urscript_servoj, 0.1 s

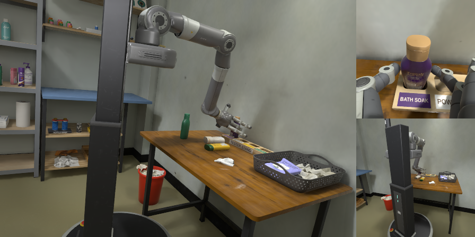R joints -14 86 20 89 26 -70 86, 698 337 852, 85 29 -45, 33 -95 0, 67, tips 0 -46 176, 30 118 163, 0 44 178, -30 119 162. Torso joints 969. Base. Camera -46 -1096 1162, 23 95 -19, 97 -21 13
servoj([-0.2528, 1.5094, 0.3479, 1.5596, 0.4606, -1.2250, 1.5061])
rq_move(143)
set_thumb([0.000, -0.046, 0.176])
set_index([0.030, 0.118, 0.163])
set_middle([0.000, 0.044, 0.178])
set_ring([-0.030, 0.119, 0.162])
set_torso([0.969])
set_base([0.000, 0.000, 0.0000])

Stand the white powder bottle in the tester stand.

servoj([-0.2416, 1.4913, 0.3559, 1.6109, 0.4711, -1.2633, 1.5155])
rq_move(142)
set_thumb([0.000, -0.047, 0.176])
set_index([0.030, 0.124, 0.157])
set_ring([-0.030, 0.124, 0.158])
set_base([0.000, 0.000, -0.0003])
